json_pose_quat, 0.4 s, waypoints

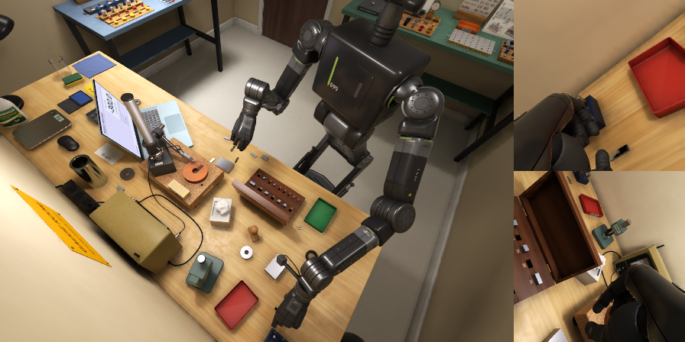R 402 -137 964, 18 -18 -97, 70 71 0, 4, tips 15 33 125, 15 61 126, 6 43 74, -10 40 66, -22 39 60. L 615 403 806, 6 2 -100, -95 -31 -6, 10, tips 18 -30 107, 18 -65 108, 6 -44 74, -10 -40 66, -21 -39 59. Base. Camera 731 359 1712, -35 -41 -84, -81 59 4
{"right": {"position": [0.402, -0.137, 0.964], "rotation": [0.120, 0.378, 0.917, -0.048], "gripper": 0.004, "thumb": [0.015, 0.033, 0.125], "index": [0.015, 0.061, 0.126], "middle": [0.006, 0.043, 0.074], "ring": [-0.010, 0.040, 0.066], "little": [-0.022, 0.039, 0.060]}, "left": {"position": [0.615, 0.403, 0.806], "rotation": [0.024, -0.810, 0.585, -0.019], "gripper": 0.010, "thumb": [0.018, -0.030, 0.107], "index": [0.018, -0.065, 0.108], "middle": [0.006, -0.044, 0.074], "ring": [-0.010, -0.040, 0.066], "little": [-0.021, -0.039, 0.059]}, "base": [0.000, 0.000, 0.000]}

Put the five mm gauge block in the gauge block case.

{"left": {"position": [0.614, 0.401, 0.755], "rotation": [0.027, -0.810, 0.586, -0.017], "gripper": 0.009, "index": [0.017, -0.064, 0.108], "middle": [0.006, -0.043, 0.074]}}
